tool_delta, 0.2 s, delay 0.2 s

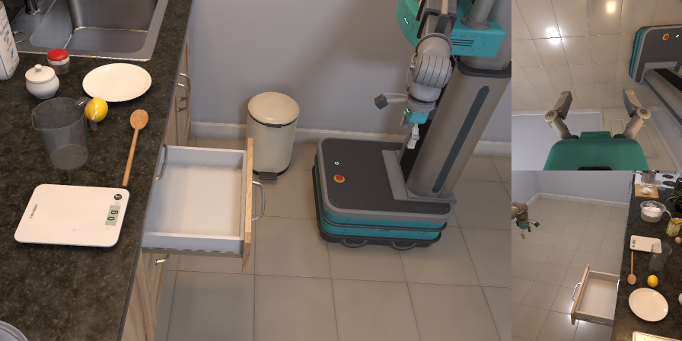R 442 785 953, 0 100 0, 1 0 100, 70. Camera 1808, 5 70 71, 100 -8 0

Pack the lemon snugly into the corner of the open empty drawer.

R528508499500500494500
